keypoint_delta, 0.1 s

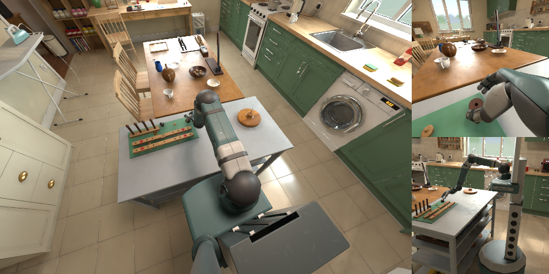R -142 847 739, -64 71 29, 41 0 91, 54, tips 15 13 124, 21 81 125, 4 81 125. Base. Head -22 57. Camera 907, 0 84 54, 100 0 0

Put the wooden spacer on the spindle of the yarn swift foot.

R499511500500500500500500500t500500500i500501500m500499500 B500500500 E501500
